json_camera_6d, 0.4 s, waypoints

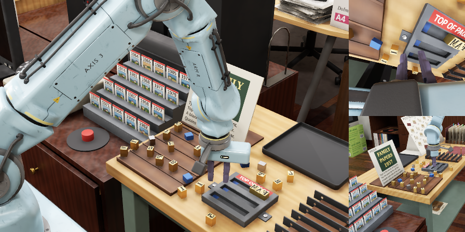R 89 134 1157, 1 85 53, 98 9 -17, 22. Base. Camera 769, -1 -85 -53
{"arm": {"position": [0.089, 0.134, 1.157], "rotation": [0.187, -0.518, 0.835, 0.982, 0.087, -0.166], "gripper": 0.022}, "base": [0.000, 0.000, 0.000]}

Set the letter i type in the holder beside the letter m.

{"arm": {"position": [0.049, 0.133, 1.169], "rotation": [0.624, -0.423, 0.657, 0.782, 0.320, -0.535], "gripper": 0.022}, "base": [0.000, 0.000, 0.000]}
